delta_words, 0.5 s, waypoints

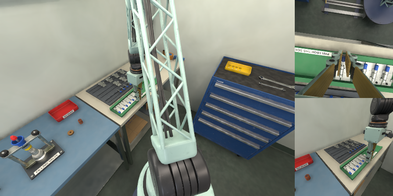R -69 683 714, 0 100 0, -57 0 -82, 10. Camera 726, 0 70 72, 100 0 0

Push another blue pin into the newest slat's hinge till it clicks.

R left 15 away 11 ccw 1 close 10
